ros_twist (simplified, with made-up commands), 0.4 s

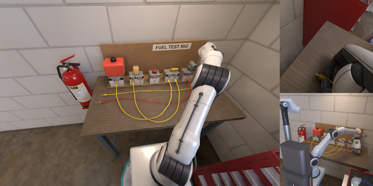R 519 -463 860, 22 -21 -95, -98 0 -22, 0, tips 25 51 154, 27 78 156, 9 62 100, -14 58 88, -30 56 80. Base. Camera 20 144 1408, 67 -9 -73, -14 -99 0

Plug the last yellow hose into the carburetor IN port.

twist: {linear: {x: -0.003, y: 0.000, z: 0.007}, angular: {x: -0.03, y: -0.01, z: 0.05}}
gripper: {position: 0.000}
thumb: {thumb_x: 0.001, thumb_y: 0.008, thumb_z: 0.000}
index: {index_x: 0.001, index_y: -0.009, index_z: -0.003}
middle: {middle_x: 0.001, middle_y: 0.000, middle_z: -0.005}
ring: {ring_x: 0.000, ring_y: 0.002, ring_z: -0.003}
little: {little_x: 0.002, little_y: 0.000, little_z: -0.002}
cmd_vel: {linear: {x: 0.000, y: 0.000}, angular: {z: 0.000}}
